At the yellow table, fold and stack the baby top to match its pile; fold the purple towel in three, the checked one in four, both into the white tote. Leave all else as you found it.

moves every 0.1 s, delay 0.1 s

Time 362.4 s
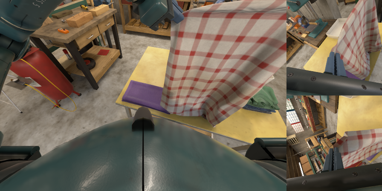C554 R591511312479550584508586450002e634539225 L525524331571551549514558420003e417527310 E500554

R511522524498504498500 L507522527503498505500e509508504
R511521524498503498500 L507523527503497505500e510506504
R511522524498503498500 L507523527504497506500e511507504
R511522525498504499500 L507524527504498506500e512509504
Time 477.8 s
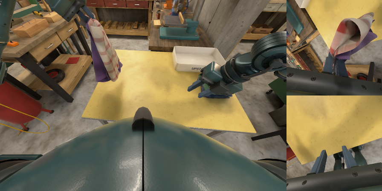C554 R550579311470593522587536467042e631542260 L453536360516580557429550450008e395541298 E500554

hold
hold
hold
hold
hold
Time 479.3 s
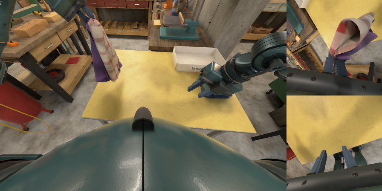C554 R550579311470593522587536467042e631542260 L453536360516580557429550450008e395541298 E500554

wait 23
B500499498
B501499497
B501498496
B501498495
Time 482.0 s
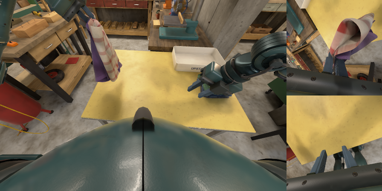C554 R550579311470593523587536467042e631542260 L453536360516580557429550450008e395541298 E500554

B502498494
B502498493
B502497492
B502497491
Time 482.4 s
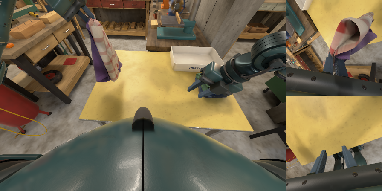C554 R550579311470593522587536467042e631542260 L453536360516580557429550450008e395541298 E500554

B503497490
B503496489
B503496488
B503496488
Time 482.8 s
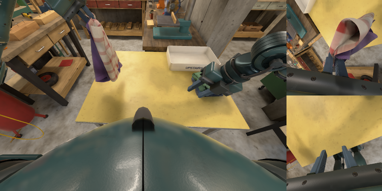C554 R551579311470593522587536467042e631542260 L453536360516580557429550450008e395541298 E500554

B503495487
B504495486
B504495485
B504495485
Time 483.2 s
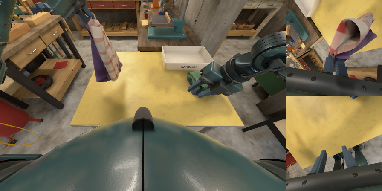C554 R550579311470593523587536467042e631542260 L453536360516580557429550450008e395541298 E500554

B504494484
B504494484
B504494483
B504494483
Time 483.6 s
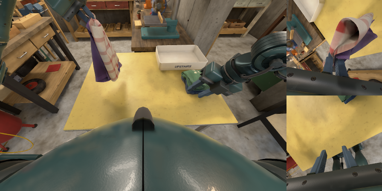C554 R550579311470593522587536467042e631542260 L453536360516580557429550450008e395541298 E500554

B505494482
B505494482
B505494482
B504494482
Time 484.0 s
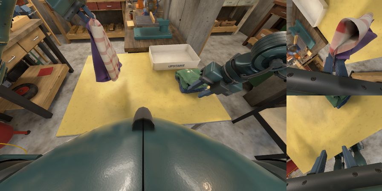C554 R550579311470593522587536467042e631542260 L453536360516580557429550450008e396541299 E500554

B504494482
B505494482
B505494483
B504494483
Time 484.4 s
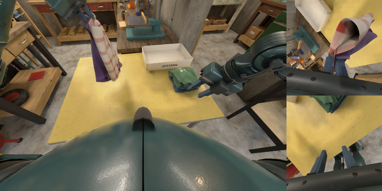C554 R550579311470593523587536467042e631542260 L453536360516580557429550450008e396541299 E500554

B504494483
B504494483
B504494484
B504494484
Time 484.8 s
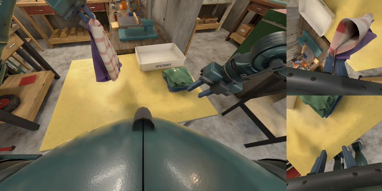C554 R550579311470593522587536467042e631542260 L453536360516580557429550450008e395541298 E500554

B504495485
B504495485
B504495486
B504495487
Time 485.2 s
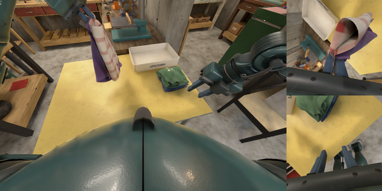C554 R551579311470593522587536467042e631542260 L453536360516580557429550450008e395541298 E500554

B503496488
B503496488
B503496489
B503497490
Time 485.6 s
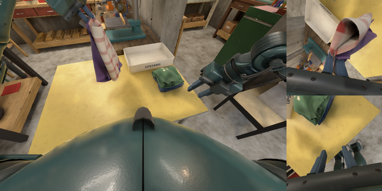C554 R551579311470593522587536467042e631542260 L453536360516580557429550450008e395541298 E500554

B502497491
B502497492
B502497493
B501498494
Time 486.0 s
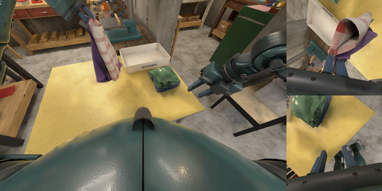C554 R551579311470593522587536467042e631542260 L453536360516580557429550450008e395541298 E500554

B501499495
B501499497
B501499498
hold
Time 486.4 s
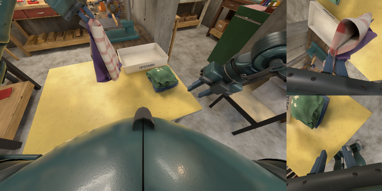C554 R551579311470593523587536467042e631542260 L453536360516580557429550450008e395541298 E500554

hold
B500500499
B500499497
B501499496
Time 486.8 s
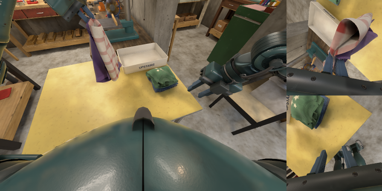C554 R551579311470593522587536467042e631542260 L453536360516580557429550450008e395541298 E500554

B501498496
B502498495
B502498493
B502497491
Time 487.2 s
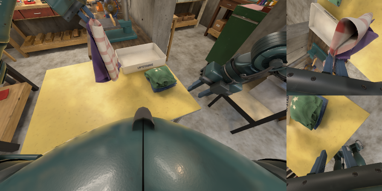C554 R551579311470593522587536467042e631542260 L453536360516580557429550450008e395541298 E500554

B502496490
B503496490
B503496489
B503496488
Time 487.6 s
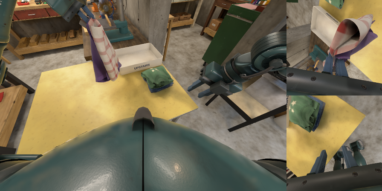C554 R550579311470593523587536467042e631542260 L453536360516580557429550450008e395541298 E500554

B503496487
B504495486
B504495485
B504495485
